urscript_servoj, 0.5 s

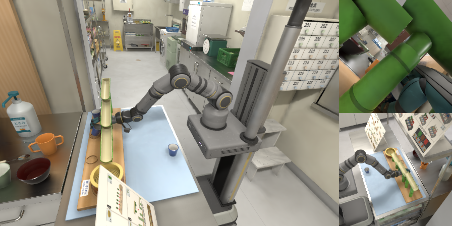R joints -6 55 -21 95 -7 -48 21, 679 -76 68, 66 -4 -75, 75 -5 66, 41, tips 12 11 104, 18 65 105, 3 64 106. Torso joints 580. Base. Camera 534 706 651, -25 -81 -54, -97 25 6
servoj([-0.1120, 0.9590, -0.3604, 1.6619, -0.1276, -0.8396, 0.3649])
rq_move(127)
set_thumb([0.012, 0.011, 0.104])
set_index([0.018, 0.065, 0.105])
set_middle([0.003, 0.064, 0.106])
set_torso([0.580])
set_base([0.000, 0.000, 0.0000])

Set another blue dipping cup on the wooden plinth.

servoj([-0.1001, 0.9476, -0.3505, 1.6099, -0.1975, -0.6744, 0.4105])
rq_move(173)
set_thumb([0.014, 0.023, 0.103])
set_index([0.017, 0.059, 0.105])
set_middle([0.003, 0.061, 0.105])
set_base([0.000, 0.000, 0.0004])
